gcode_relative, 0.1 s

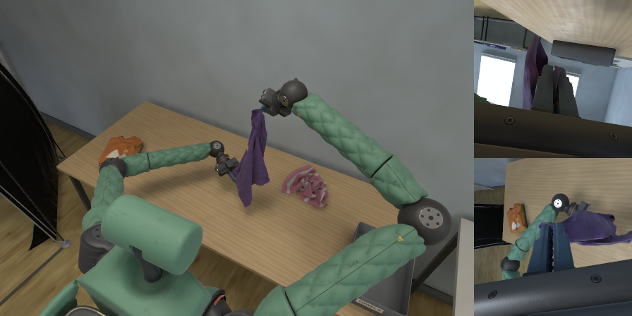R 754 46 635, 37 61 -70, 33 -79 -51, 4. L 764 159 142, -36 -85 -39, 92 -39 1, 3. Base. Camera -149 -352 1332, 62 35 -70, 50 -86 1

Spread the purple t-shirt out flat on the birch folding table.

T1 G91 G1 X-0.1 Y-2.9 Z-1.0 A0.1 B0.6 C-0.8 S5.1
T2 G91 G1 X-0.7 Y16.6 Z7.3 A0.6 B-0.6 C1.5 S4.1
